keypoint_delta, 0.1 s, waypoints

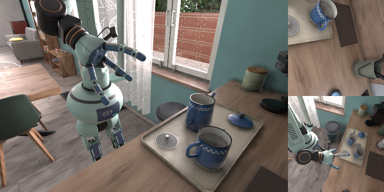R -51 167 412, 76 59 -25, -4 -35 -94, 142, tips 0 -82 147, 71 41 147, -71 41 147. Base. Camera 463, 0 47 88, 100 -1 0

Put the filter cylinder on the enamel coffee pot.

R618476490479523490414571486i500500500m500500500 B500500500
